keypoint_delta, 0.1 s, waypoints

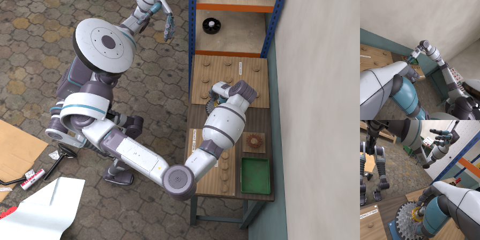R 157 1390 846, 0 100 0, -48 0 88, 50, tips 22 23 153, 34 93 155, 9 93 155. L -149 1190 1128, -52 32 -80, -86 -20 48, 119, tips 21 14 152, 30 -130 154, 6 -130 154. Base. Camera 2341, -2 88 48, 100 2 0

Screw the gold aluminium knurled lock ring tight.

R501500500493499510504499490t500505500i500493500m500493500 L500500500500499500500499500t500500500i500500500m500500500 B500500500
